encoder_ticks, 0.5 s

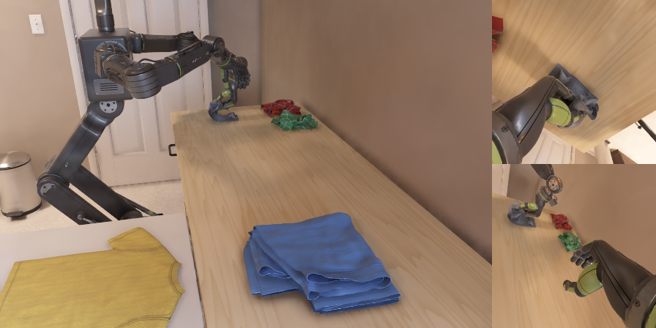R joints 84 71 -72 112 97 -55 -6, 476 -232 1031, 12 13 -98, 68 71 18, 43, tips 15 18 124, 21 76 125, 4 76 125, -12 76 122, -28 78 109. L joints 85 23 -103 65 102 -91 31, 461 157 849, -82 14 -56, -55 8 83, 7, tips 17 -30 125, 23 -53 127, 4 -51 128, -13 -47 122, -28 -49 110. Torso joints 391. Base. Camera 227 -1776 1423, 17 90 -41, 98 -19 -2
3004,2857,1229,3325,3155,1420,1982,43,15,18,124,21,76,125,4,76,125,-12,76,122,-28,78,109,3020,2313,879,2786,3207,1009,2403,7,17,-30,125,23,-53,127,4,-51,128,-13,-47,122,-28,-49,110,391,0,0,2048

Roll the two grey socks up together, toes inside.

3005,2857,1229,3326,3155,1420,1984,43,15,18,124,21,76,125,4,76,125,-12,76,122,-28,78,109,2957,2139,869,2415,3255,825,2228,0,17,-54,117,20,-40,121,4,-41,122,-13,-47,121,-28,-49,110,391,0,0,2048
